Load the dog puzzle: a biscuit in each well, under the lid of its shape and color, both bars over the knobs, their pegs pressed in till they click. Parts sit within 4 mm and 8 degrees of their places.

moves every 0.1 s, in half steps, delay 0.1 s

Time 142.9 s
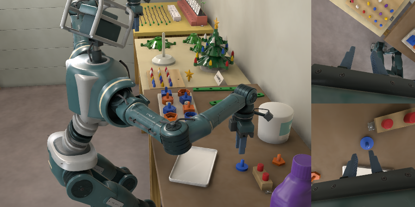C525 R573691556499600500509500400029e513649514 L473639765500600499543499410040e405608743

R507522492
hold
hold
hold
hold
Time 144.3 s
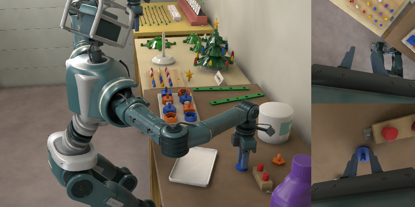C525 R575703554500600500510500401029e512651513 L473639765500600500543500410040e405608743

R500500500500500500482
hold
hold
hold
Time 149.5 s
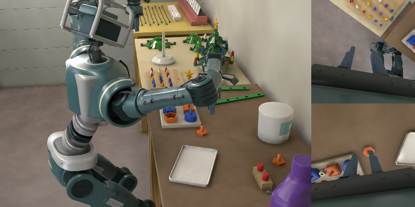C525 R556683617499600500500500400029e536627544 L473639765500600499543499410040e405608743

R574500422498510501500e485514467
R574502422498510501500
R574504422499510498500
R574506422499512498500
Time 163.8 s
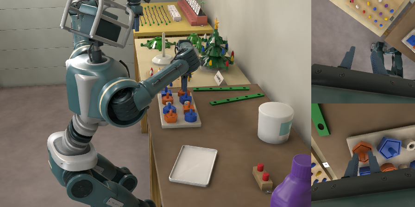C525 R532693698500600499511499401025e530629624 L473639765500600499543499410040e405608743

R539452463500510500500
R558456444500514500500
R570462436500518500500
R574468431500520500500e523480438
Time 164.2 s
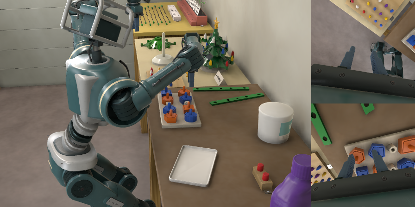C525 R541683690500600500503500400044e532624617 L473639765500600499543499410040e405608743

R575476428500520500500e522484439
R577478427500518500500e521490441
R577480427498518501500e518496445
R579482426498520501500e514498450
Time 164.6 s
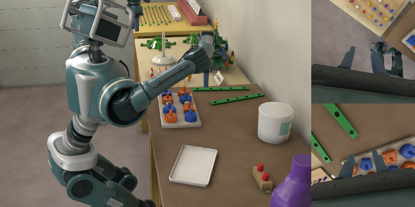C525 R557678675500600500489500401044e537621604 L473639765500600499543499410040e405608743

R579484426500520500500e513500452
R580486428500520500500e510502456
R580486428500518500500
R577488427500518500500
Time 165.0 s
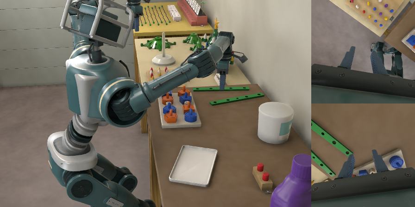C525 R573675660500600500475500403044e540621593 L473638765500600500543500410040e405608743

R577490427500520500500
R579492426500520500500
R579492426499520498500
R579492426499518498500
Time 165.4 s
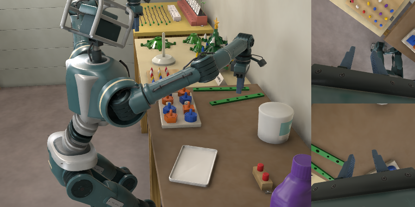C525 R590672645499600500462500407044e542623587 L473639765500600500543499410040e405608743

R574492431500518500500
R560494443500514500500
R542498460
R523498479499502498500
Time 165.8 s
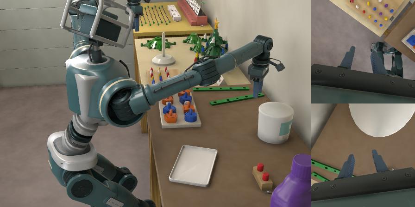C525 R604671632499600501452500412044e544627588 L473639765500600500543500410040e405608743

hold
hold
hold
hold
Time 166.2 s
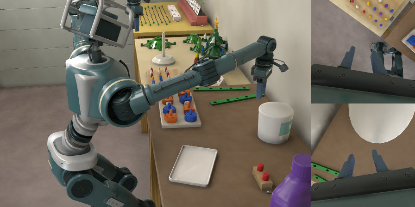C525 R606671631500600500452500412044e544628589 L473639765500600500543499410040e405608743

hold
R501500502
hold
R501500502
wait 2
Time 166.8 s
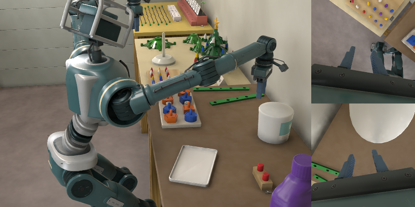C525 R606671631500600500452500413044e544628590 L473639765500600500543500410040e405608743

hold
B501501507
B501502520
B502503536
B504504550
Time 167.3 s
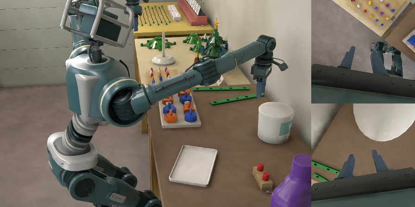C525 R606671635500600500454500411044e545628593 L470638766500600500545500411040e403608742

B505505561
B505506569
B505507574
B505507576
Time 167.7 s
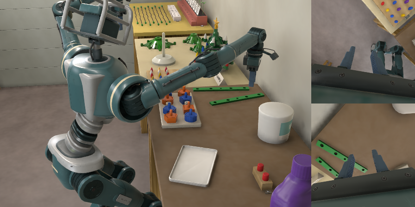C525 R602671666500600500469500405044e549628614 L447639772500600500559500419040e384608738

B505507575
B505506571
B505505563
B504504552
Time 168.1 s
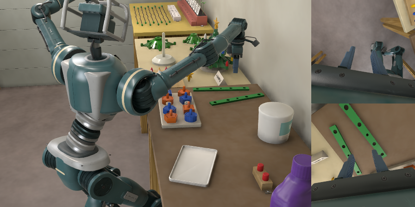C525 R590671704500600500490500400044e549628642 L415639775501600500575499434040e362608728

B503503539
B501502524
B500501510
hold
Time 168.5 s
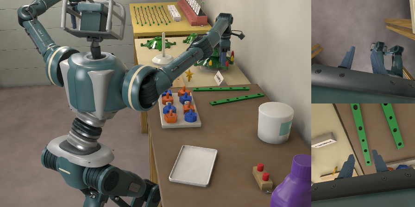C525 R580671724500600500502500400044e547628658 L397639773501600500583499444040e350608720

hold
hold
hold
R500502500
R504518495
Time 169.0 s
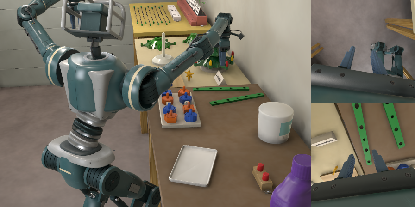C525 R579671725500600500502500400044e547628658 L397639773500600500583499444040e350608720

R507538492
R505550493498502501500
R503554496
R500556500
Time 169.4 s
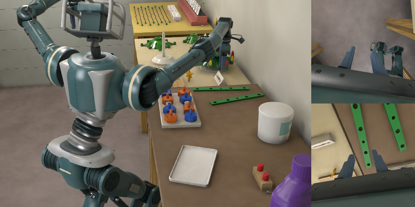C525 R580677724500600500502500400044e549630656 L397639773500600500583500444040e350608720

R500556500
R500556500
R500556500
R500556500
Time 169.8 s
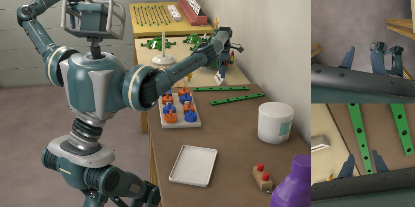C525 R580689724499600499502499400044e552635654 L397639773500600500583500444040e350608720

R500554500
R500552500
R500548500
R500538500
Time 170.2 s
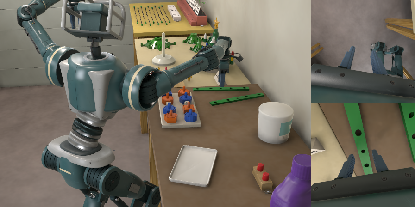C525 R580700724499600499502499400044e553640654 L397639773500600500583500444040e350608720

R500526500
R500514500
hold
hold
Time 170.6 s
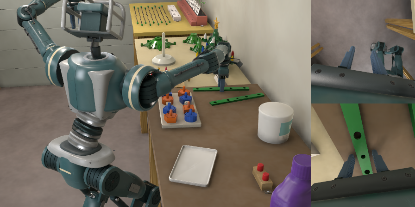C525 R580706724499600499501499400044e554643654 L397639773500600500583500444040e350608720

R500498500500500500460
R500498500500500500460
R500500500500500500460
R500500500500500500467
